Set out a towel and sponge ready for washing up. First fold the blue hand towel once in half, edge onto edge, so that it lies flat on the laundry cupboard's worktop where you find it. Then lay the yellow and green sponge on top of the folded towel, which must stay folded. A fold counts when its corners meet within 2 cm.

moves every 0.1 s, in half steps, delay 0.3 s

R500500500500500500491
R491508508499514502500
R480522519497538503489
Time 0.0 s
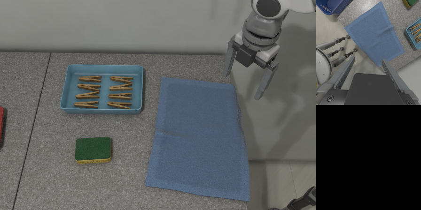C556 R549660370500600500430500571080e620562336

R471532529496556505500
R468536532496562505491
R466534532496562505500
R466536532496562507491
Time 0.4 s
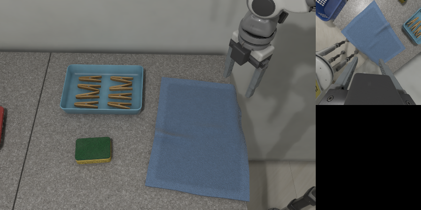C556 R547663372499600499443500582061e618563337

R468536532496560507500
R467534534496562507490
R465536534496562505500
R465536534496562505491
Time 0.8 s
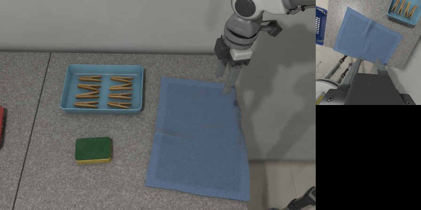C556 R540670379494600498484501599043e610568340

R468536532496562505500
R468534532498562508490
R468534532498562508500
R469534535496562507494
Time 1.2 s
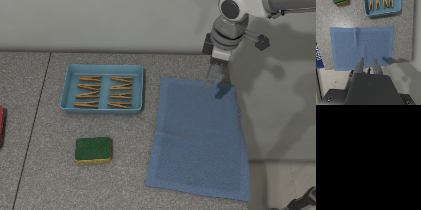C556 R533678386489599499528504596024e602574342

R469536535496562505500
R469538535496562505494
R465542535496562507500
R462550539496562507500
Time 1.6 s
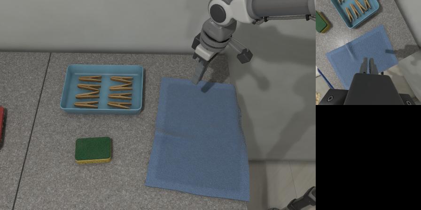C556 R526685393485599502566509575006e595581343

R456564543496560505500
R451576546498560506500
R455576547498556506500
R461566541498548506500
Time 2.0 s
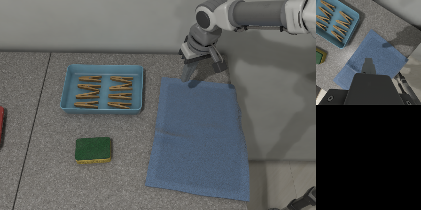C556 R519694400483598506591513539000e586590345

R473544528498532506500
R488520511
hold
R500498500500500500500
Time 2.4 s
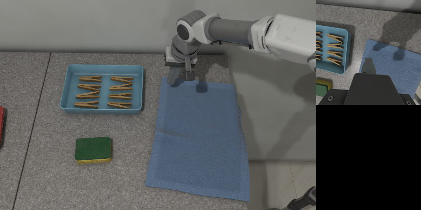C556 R510709409483598511599517503000e577608348

R500500500
hold
R500510500
R499524502
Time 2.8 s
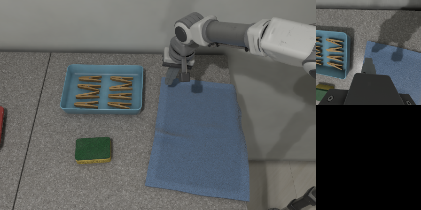C556 R509710410482598511598518500000e576611349

R501536504
R500538506
R500538506
R501536504
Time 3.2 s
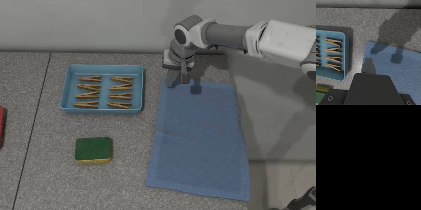C556 R510713410483598511598517500000e576612350

R501524502
R500514500
R500508500
hold
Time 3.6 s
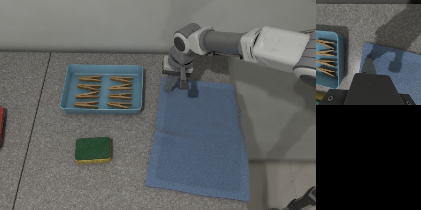C556 R510721411483598511598517500000e575617352

R493506510500498500500
R482504526500494500500
R474506540500490500500
R470506545500490500500
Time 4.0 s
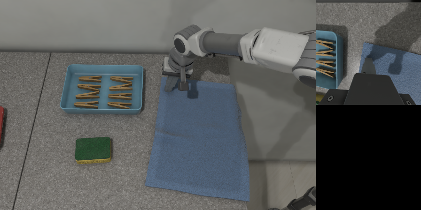C556 R510721411482598511598518500000e574618352

R471506543500490500500
R475506536500492500500
R484506527500494500500
hold
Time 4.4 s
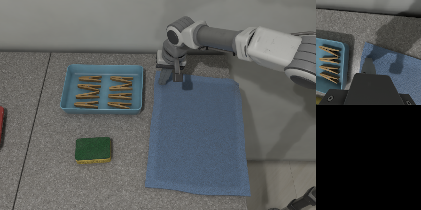C556 R504721419482598510598518506000e575626358

hold
hold
R518474487
R539448474498502499513
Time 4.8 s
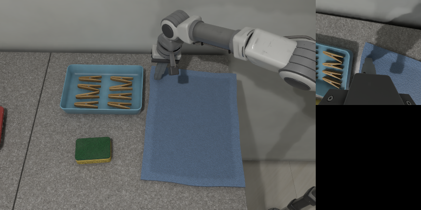C556 R501721423482598509598518509000e576636365

R560440457498504499500
R580462446497506497524
R592478433495506496500
R597486433493506496511
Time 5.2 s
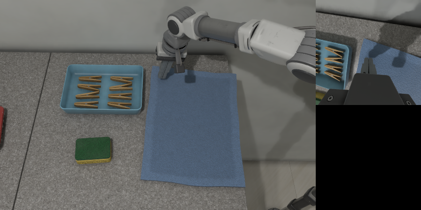C556 R506714420481598509598518508007e576625361

R599488433493508496500
R597490433493508496507
R597494431493508494500
R597500433493506494500
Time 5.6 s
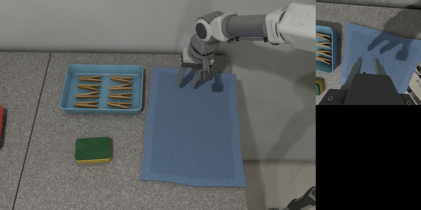C556 R525710407483598506599517504035e581601351

R591508437495506496500
R586518442495504496500
R573522449497504497500
R560520459497504497500
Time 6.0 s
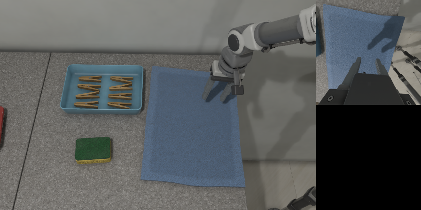C556 R544709393486599503599514498042e590587344

R539512472
R518506489
hold
hold
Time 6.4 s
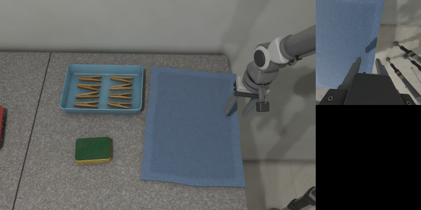C556 R559713383487599501599513495042e596580343

R500502500
R499514498
R493536496499502502500
R491548495
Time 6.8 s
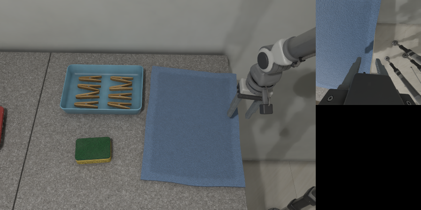C556 R560713383487599501599513495042e596579343

R494546498
R498532499
R500518500
hold
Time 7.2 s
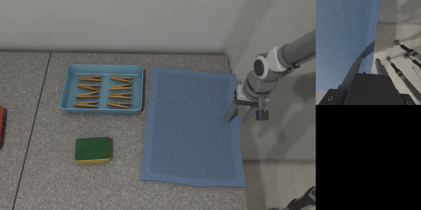C556 R559719382487599501599513494042e594583346

R500508500499500498491
R498504499499500496500
R496504499499500489486
R492504498498502485500
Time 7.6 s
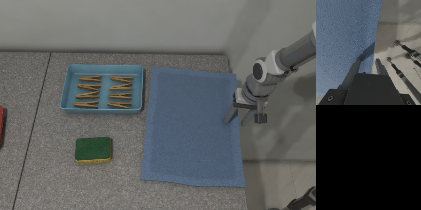C556 R558723382486599501599514494042e593585349

R490504499499500483490
R487506500500500487500
R492506500500500494493
R490506499499500498493
